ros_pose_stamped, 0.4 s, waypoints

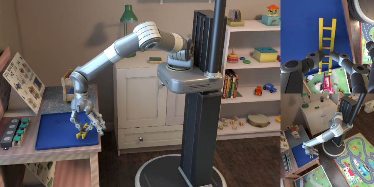R 604 87 62, 0 1 -100, -89 45 1, 12, tips 0 -19 176, 30 96 176, 0 17 179, -30 101 174. Base. Camera 736 1561 933, -25 -87 -42, -96 28 1
pose: {position: {x: 0.6036, y: 0.0872, z: 0.0615}, orientation: {x: -0.526, y: 0.851, z: 0.006, w: 0.002}}
gripper: {position: 0.0122}
thumb: {thumb_x: 0.0000, thumb_y: -0.0186, thumb_z: 0.1763}
index: {index_x: 0.0303, index_y: 0.0958, index_z: 0.1756}
middle: {middle_x: 0.0000, middle_y: 0.0168, middle_z: 0.1786}
ring: {ring_x: -0.0303, ring_y: 0.1007, ring_z: 0.1742}
base: {forward: 0.0000, left: 0.0000, turn_left: 0.000}

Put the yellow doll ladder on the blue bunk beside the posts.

pose: {position: {x: 0.5905, y: 0.0638, z: 0.0631}, orientation: {x: -0.739, y: 0.674, z: 0.030, w: 0.003}}
gripper: {position: 0.0000}
thumb: {thumb_x: 0.0000, thumb_y: -0.0125, thumb_z: 0.1738}
index: {index_x: 0.0303, index_y: 0.0944, index_z: 0.1766}
middle: {middle_x: 0.0000, middle_y: 0.0065, middle_z: 0.1745}
ring: {ring_x: -0.0303, ring_y: 0.0966, ring_z: 0.1755}
